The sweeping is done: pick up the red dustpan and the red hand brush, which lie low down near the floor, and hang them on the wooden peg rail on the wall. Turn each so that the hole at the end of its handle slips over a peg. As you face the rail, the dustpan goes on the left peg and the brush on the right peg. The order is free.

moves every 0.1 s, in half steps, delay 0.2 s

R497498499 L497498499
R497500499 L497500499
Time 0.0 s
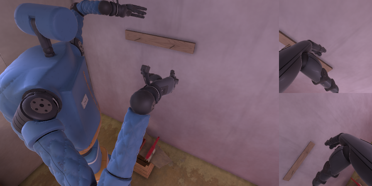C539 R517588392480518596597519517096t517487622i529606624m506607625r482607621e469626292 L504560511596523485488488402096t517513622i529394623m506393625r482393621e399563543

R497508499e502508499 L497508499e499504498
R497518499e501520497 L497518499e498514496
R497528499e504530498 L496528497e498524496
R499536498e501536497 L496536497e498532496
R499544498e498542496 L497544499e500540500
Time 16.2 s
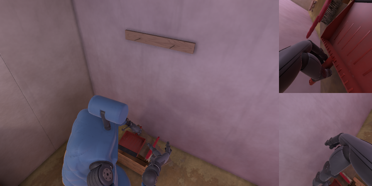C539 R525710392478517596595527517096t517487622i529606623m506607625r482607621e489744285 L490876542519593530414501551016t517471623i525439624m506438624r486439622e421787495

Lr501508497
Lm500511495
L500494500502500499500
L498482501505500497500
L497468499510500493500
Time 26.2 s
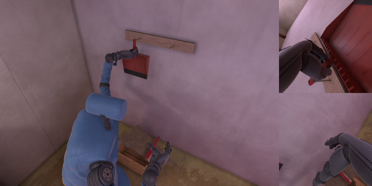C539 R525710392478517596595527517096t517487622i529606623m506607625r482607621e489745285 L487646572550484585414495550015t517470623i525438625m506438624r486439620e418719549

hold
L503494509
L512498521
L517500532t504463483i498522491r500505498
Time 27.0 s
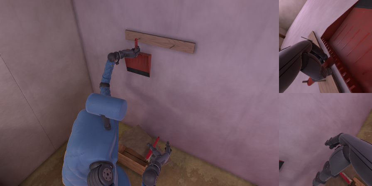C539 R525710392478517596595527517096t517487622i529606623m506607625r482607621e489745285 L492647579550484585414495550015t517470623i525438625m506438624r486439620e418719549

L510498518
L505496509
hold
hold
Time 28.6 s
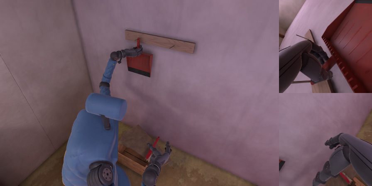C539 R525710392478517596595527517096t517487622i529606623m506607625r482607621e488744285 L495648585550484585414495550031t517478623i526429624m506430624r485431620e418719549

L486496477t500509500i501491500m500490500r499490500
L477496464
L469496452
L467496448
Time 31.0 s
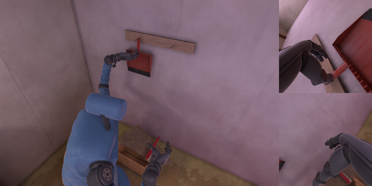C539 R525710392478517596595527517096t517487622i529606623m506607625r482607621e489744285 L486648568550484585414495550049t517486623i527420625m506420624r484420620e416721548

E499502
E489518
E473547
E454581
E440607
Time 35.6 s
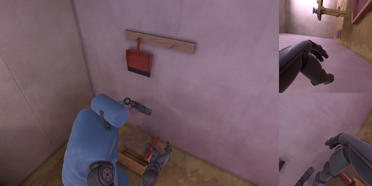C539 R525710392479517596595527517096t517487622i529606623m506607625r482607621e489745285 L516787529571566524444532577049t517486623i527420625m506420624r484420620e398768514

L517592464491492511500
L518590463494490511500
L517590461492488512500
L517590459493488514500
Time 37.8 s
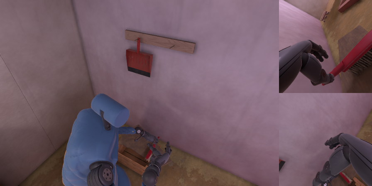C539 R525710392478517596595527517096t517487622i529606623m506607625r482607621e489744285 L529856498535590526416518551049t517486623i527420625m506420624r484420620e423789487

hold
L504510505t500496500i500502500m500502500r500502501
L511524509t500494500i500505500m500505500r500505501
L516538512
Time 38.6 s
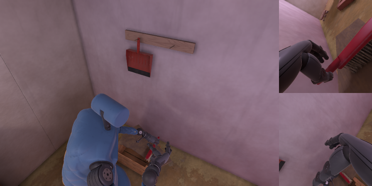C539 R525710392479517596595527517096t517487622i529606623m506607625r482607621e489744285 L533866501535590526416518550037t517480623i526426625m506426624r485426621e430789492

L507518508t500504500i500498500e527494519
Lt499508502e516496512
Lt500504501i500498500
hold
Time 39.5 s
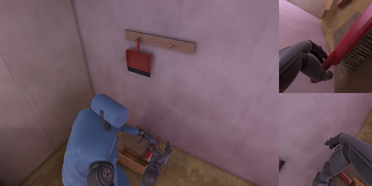C539 R525710392478517596595527517096t517487622i529606623m506607625r482607621e489744285 L535872504535590526415519550031t517477624i526429625m506429624r485430621e437788497

L500498500t500496500i500504500m500504500r500503500
Lt500501499i500504500m500504500r500500499
Li500504500m500505500
Li500505500m500505500
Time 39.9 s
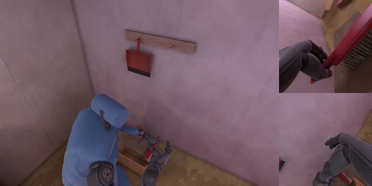C539 R525710392478517596595527517096t517487622i529606623m506607625r482607621e489744285 L535872503535590526415519550022t517473624i525434625m506434624r486435622e438788497

Li500505500m500499500
Li500505500
Lt501493499i500503499m500503499
Lt502478494i499511496m500508498r500502500
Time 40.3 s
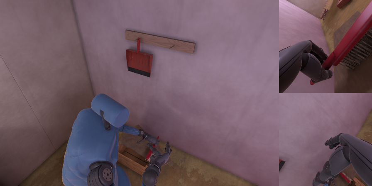C539 R525710392478517596595527517096t517487622i529606623m506607625r482607621e489744285 L536872503535590526415519550020t517475623i525439625m506438625r486435621e438788497

Lt504465487i499518492m500512496r500504499
Lt504463484i498521490m500512495r500505499
Lt505463484i498522490m500513495
Lr500504499
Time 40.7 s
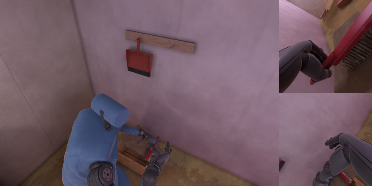C539 R525710392478517596595527517096t517487622i529606623m506607625r482607621e489744285 L536872504535590526415519550016t517472623i525440625m506438625r486436621e438788497

Li498522490
Lt505463483
L499494498
L499486498506500498500
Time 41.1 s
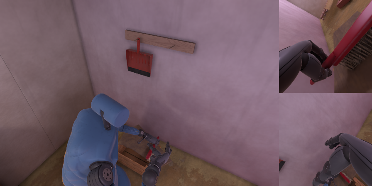C539 R525710392478517596595527517096t517487622i529606623m506607625r482607621e489744285 L536872504535590526415519550016t516472623i525440624m506439625r486437620e438788497

L497474497512500492500
L499460496518500487500
L497452497524500485500
L497448497527500485500
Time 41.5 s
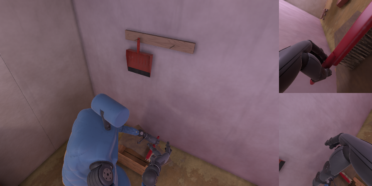C539 R525710392478517596595527517096t517487622i529606623m506607625r482607621e489744285 L535870503537588530416518551015t516472623i525440624m506439625r486437620e435788496

L497448497529500485500
L497450497530498482500
L496452498530498482500
L496450498528500483500
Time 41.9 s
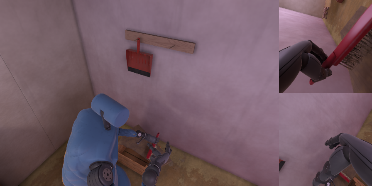C539 R525710392478517596595527517096t517487622i529606623m506607625r482607621e489744285 L536859503547575546418517555015t516472623i525440625m506439625r486437620e427790485

L497450497527500485500
L499456496522500486500
L500460497516500488500
L499470498512500492500
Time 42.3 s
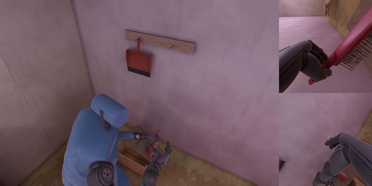C539 R525710392478517596595527517096t517487622i529606623m506607625r482607621e489744285 L535848503555557561420515558015t516472623i525440625m506439625r486437620e421790478

L497478500509500495500
hold
L500494500
hold
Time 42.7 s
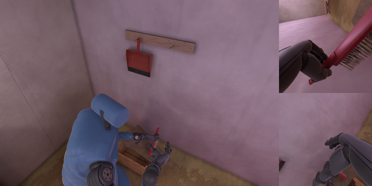C539 R525710392478516596595527517096t517487622i529606623m506607625r482607621e489744285 L535841503559546567421514559015t516472623i525440625m506439625r486437620e419790476

hold
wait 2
E502492
E508468
E516435
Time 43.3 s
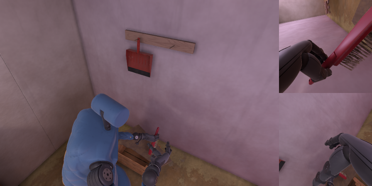C539 R525710392478517596595527517096t517487622i529606623m506607625r482607621e489744285 L535841503559546567421514560015t516472623i525440625m506439625r486437620e419790476

E524404
E529386
E529385
Lt506463483m500513494 E525403
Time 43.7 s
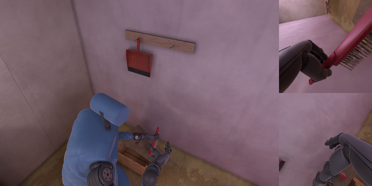C539 R525710392478517596595527517096t517487622i529606623m506607625r482607621e489744285 L535841503559546567421515560015t516472623i525440625m506439625r486437620e419790476

E516436
hold
hold
hold
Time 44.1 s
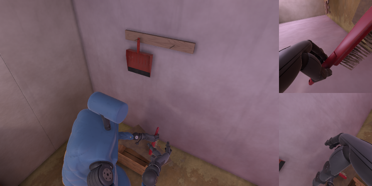C539 R525710392478517596595527517096t517487622i529606623m506607625r482607621e489744285 L535841503559546567421514560015t517472623i525440625m506439624r486438620e419790476

hold
hold
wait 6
Le503500512
hold
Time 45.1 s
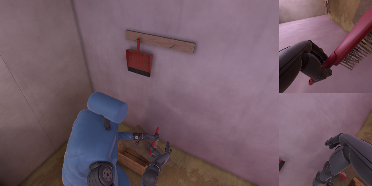C539 R525710392478517596595527517096t517487622i529606623m506607625r482607621e489744285 L535841503559546567421514560015t517472623i525440624m506439624r486438620e419790476

hold
Le501500518
hold
Le503496540
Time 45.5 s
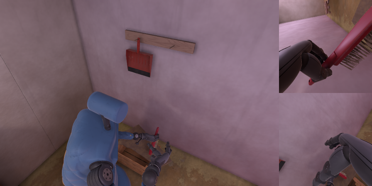C539 R525710392478517596595527517096t517487622i529606623m506607625r482607621e489744285 L535841503559546567421515560015t517472623i525440624m506439624r486438620e418790478

Le504490561
L500490504499500498500e506490552
L507470508503500493500e504494530
L514446515507502489500e501496518
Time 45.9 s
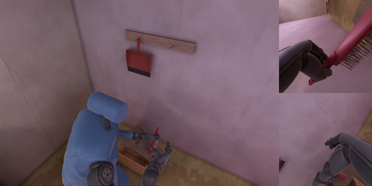C539 R525710392478517596595527517096t517487622i529606623m506607625r482607621e489744285 L535841503559545567421514560015t517472623i525440625m506440624r486438620e418788487

L521424523511502484500
L525408527512500481500
L528400527512500481500
L527398526512500481500
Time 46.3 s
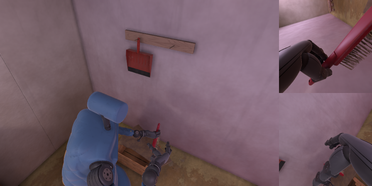C539 R525710392478517596595527517096t517487622i529606623m506607625r482607621e489744285 L539828507563535569423518561015t517472623i525440624m506440624r486438620e418787492

L529398525513498483500
L529398525512498486500
L528396523512498488500
L527396521511498491500
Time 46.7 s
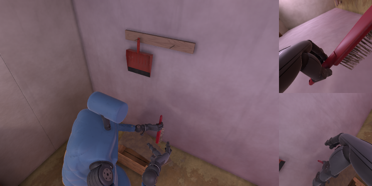C539 R525710392478517596595527517096t517487622i529606623m506607625r482607621e489744285 L546806513566520572425522563015t517472623i525440624m506440624r486438620e419786495

L527396518509498492500
L526396517509498492500
L524394516510496494500
L523392514511496496500
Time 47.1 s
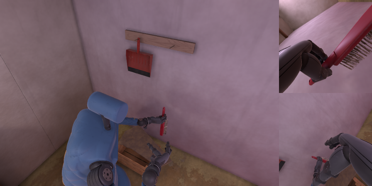C539 R525710392478517596595527517096t517487622i529606623m506607625r482607621e489744285 L552783517566509575426522563015t517472623i525440624m506440624r486438620e425782509

L521392515510498497500t504463483r500501500
L521392515508498498500
L518392515508496498500
L517392513510496497500e551446549
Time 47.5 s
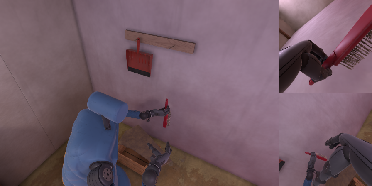C539 R525710392478517596595527517096t517487622i529606623m506607625r482607621e489744285 L557760521565501576425519563015t517472623i525440624m506439624r486438620e434773523

L514390512510498497500
L511388514509498499500
L509390511507496500500
L506390510509496499500
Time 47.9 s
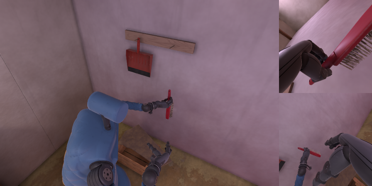C539 R525710392478517596595527517096t517487622i529606623m506607625r482607621e489744285 L561737524563495578424516562015t517472623i525440624m506439624r486438621e444761534

L503388510509498499500
L498388508509498499500
L492388507509498499500
L486390504510498501500
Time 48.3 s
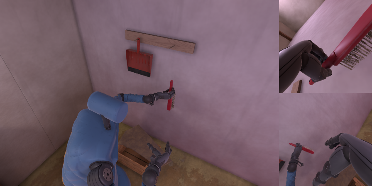C539 R525710392478517596595527517096t517487622i529606623m506607625r482607621e489744285 L563713526560490579422512561015t517472623i525440624m506439624r486437621e453748541

L480390502510498501500
L475390501507498500500
L469392500507498500500
L463394497509498499500
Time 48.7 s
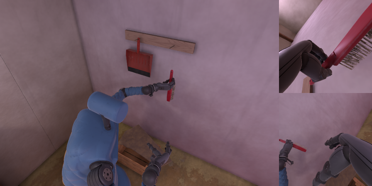C539 R525710392478517596595527517096t517487622i529606623m506607625r482607621e489744285 L560690527559485579421506561015t517472623i525440624m506439624r486437621e460735545

L459396494509500499500
L461406493509500499500
L466420495509498499500
L474438495
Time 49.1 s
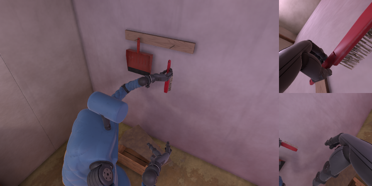C539 R525710392478517596595527517096t517487622i529606623m506607625r482607621e489744285 L552667527559480578420502560015t517472623i525440624m506439624r486437621e465725546

L480456498504500500500
L487474498
L493488500r500503499
hold
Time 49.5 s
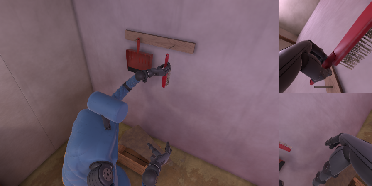C539 R525710392478517596595527517096t517487622i529606623m506607625r482607621e489744285 L547656526558477578420499560015t517472623i525440624m506439624r486437621e469718545

hold
hold
hold
L495496496
hold
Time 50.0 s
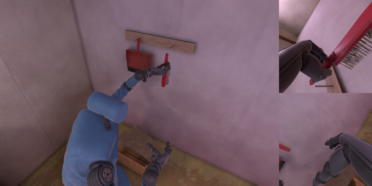C539 R525710392478517596595527517096t517487622i529606623m506607625r482607621e489744285 L547656526558476578420500560015t517472623i525440624m506439624r486438620e469718545

hold
hold
L501476502
L504458507
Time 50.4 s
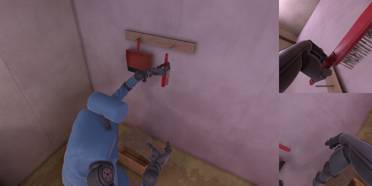C539 R525710392478517596595527517096t517487622i529606623m506607625r482607621e489744285 L547656526558476578420500560015t517472623i525440624m506439624r486438620e469718545

L507450512501500502500
L510454517
L511470519
L510488520
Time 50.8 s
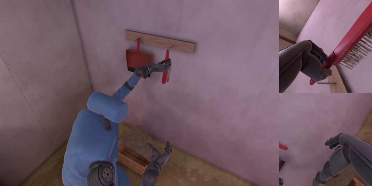C539 R525710392479517596595527517096t517487622i529606623m506607625r482607621e489744285 L549648528558477578420499560015t517472623i525440624m506439624r486438620e473714543

L509496518
L505498516
L506500513
L506500513
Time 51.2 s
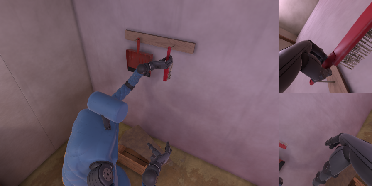C539 R525710392478517596595527517096t517487622i529606624m506607625r482607621e489744285 L551646532558477578420499560015t517472623i525440624m506439624r486438620e474713543

hold
L498496501
hold
hold
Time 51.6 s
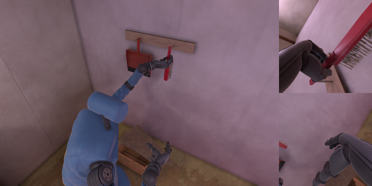C539 R525710392478517596595527517096t517487622i529606623m506607625r482607621e488744285 L552646534558477578420499560015t517472623i525440624m506439624r486438620e473714543

L506500513
L515502528
L520504537
L520504537
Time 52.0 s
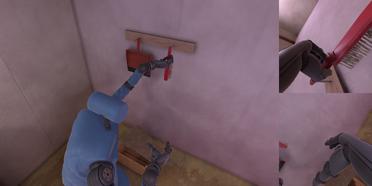C539 R525710392478517596595527517096t517487622i529606623m506607625r482607621e489744285 L554647536558477578420499560015t517472623i525440624m506439624r486438620e473714543

L515504533
L510502524
L504498511
hold
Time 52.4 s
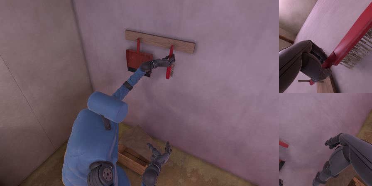C539 R525710392478517596595527517096t517487622i529606623m506607625r482607621e489744285 L558649544558477578420499560015t517472623i525440624m506439624r486438620e471715544

hold
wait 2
Lt502471489i499517493m500509496r500502500
L497496499t501490497i500506498m500503499r500501500
Lt500501500i500499500m500499500r500499500
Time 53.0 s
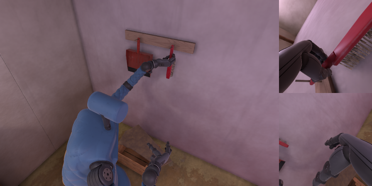C539 R525710392478517596595527517096t517487622i529606623m506607625r482607621e489744285 L559649545558477578420499560015t517472623i525440624m506439624r486438620e470716544

Lt500501500i500499500m500499500r500499500
Lt500501500i500498500m500498500r500498500
Lt500501500i500498500m500498500r500497500
Lt500504500i501493500m500494500r499494500
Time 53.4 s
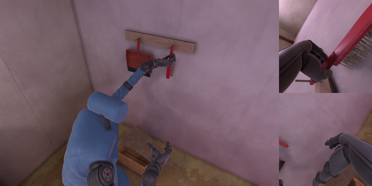C539 R525710392478517596595527517096t517487622i529606623m506607625r482607621e489744285 L559649545558477578420499560020t517474623i525438625m506438624r486437621e470716544

Lt500505500i501492500m500493500r499494500
Lt500502500i501494500
hold
L495498496t500501500i500497500m500497500r500497500
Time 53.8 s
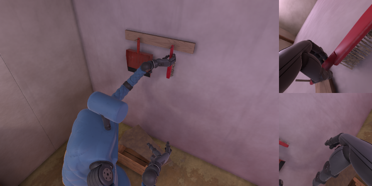C539 R525710392478517596595527517096t517487622i529606623m506607625r482607621e488744285 L559649545558477578420499560029t517478623i525432625m506432624r485431621e470716544

L488498484t500507500i501492500m500492500r499492500
L479498468t500502500i500498500m500497500r500497500
L465500449t500506500i501495500m500494500r499494500
L454504432t500509500i501491500m500491500r499491500
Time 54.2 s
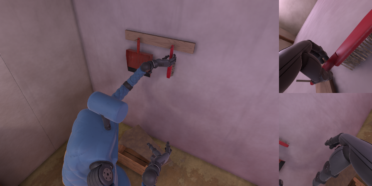C539 R525710392478517596595527517096t517487622i529606623m506607625r482607621e488744285 L558649544558477578420499560037t517480623i526426625m506427624r485426621e470716545

L452516424t500515500i501485500m500485500r499486500
L455530425t500517500i502483500m500483500r499484500
L461544432t500517500i502483500m500483500r499486500
L466550439t500517498i501487499m500483500r498483500
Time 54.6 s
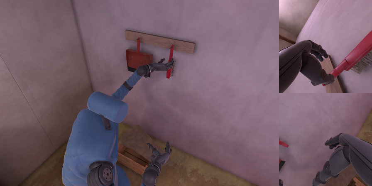C539 R525710392478517596595527517096t517487622i529606623m506607625r482607621e488744285 L549651530558476578420499560058t517490624i527416625m506416625r484415621e470716545

L472546449i501492499
L478536460i501495499
L483524473
L489516481
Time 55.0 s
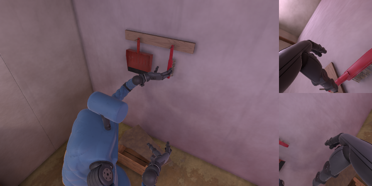C539 R525710392478517596595527517096t517487622i529606623m506607625r482607621e489744285 L542662517558476578420499560096t517511622i529397624m506394625r482395621e470719544

L494508490
hold
hold
hold
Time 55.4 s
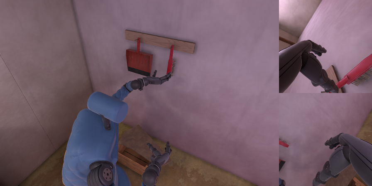C539 R525710392478517596595527517096t517487622i529606623m506607625r482607621e489744285 L540666513558476578420499560096t517513622i529396624m506393625r482393621e471720544

hold
hold
hold
hold
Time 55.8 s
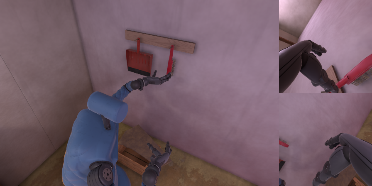C539 R525710392478517596595527517096t517487622i529606623m506607625r482607621e489744285 L540666513558477578420499560096t517513622i529396624m506393625r482393621e471720544

hold
hold
hold
